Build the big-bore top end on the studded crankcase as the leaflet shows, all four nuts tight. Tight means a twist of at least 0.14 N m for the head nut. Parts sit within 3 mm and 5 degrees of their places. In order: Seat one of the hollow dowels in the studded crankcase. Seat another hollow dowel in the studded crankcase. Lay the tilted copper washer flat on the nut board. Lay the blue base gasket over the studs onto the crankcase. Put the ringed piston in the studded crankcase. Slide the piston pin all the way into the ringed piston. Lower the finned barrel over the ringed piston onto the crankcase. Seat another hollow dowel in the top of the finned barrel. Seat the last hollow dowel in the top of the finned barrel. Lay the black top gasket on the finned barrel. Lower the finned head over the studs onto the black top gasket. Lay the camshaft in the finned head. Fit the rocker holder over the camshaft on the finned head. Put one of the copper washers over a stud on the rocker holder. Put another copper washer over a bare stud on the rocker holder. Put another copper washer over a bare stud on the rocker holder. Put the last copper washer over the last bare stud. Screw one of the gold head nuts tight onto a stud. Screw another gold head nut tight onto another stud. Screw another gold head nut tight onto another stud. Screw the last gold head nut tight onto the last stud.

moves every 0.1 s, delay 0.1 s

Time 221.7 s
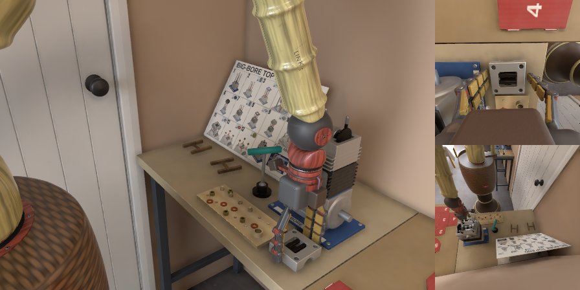C526 R545636400500600500420500440091e499474379

hold
hold
hold
hold
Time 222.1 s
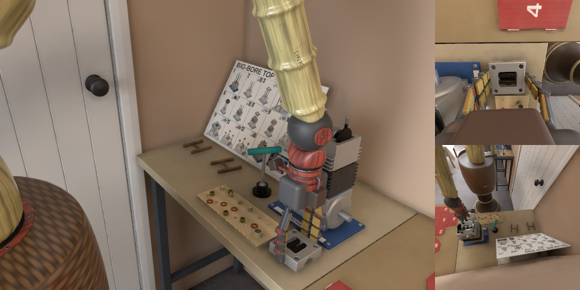C526 R545636399500600500420500440080e499474379

hold
hold
hold
R499487499
R498473499
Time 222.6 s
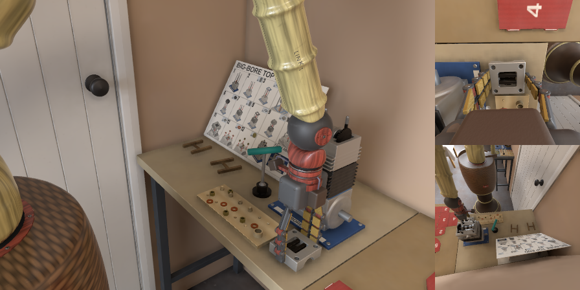C526 R545636399500600500420500440079e499474379

R499455500
R498443500500501500500
R500435500
R499433500
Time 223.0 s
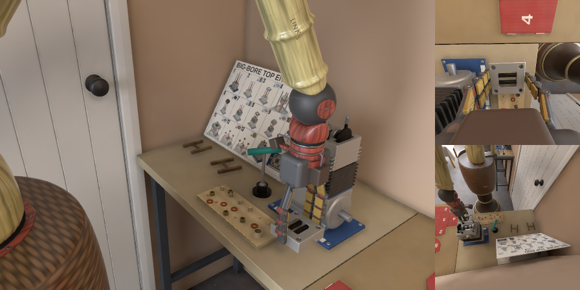C526 R544616399501600500420501440079e488457374

R500432500
R500432501
R500431502500501501500
R502433505
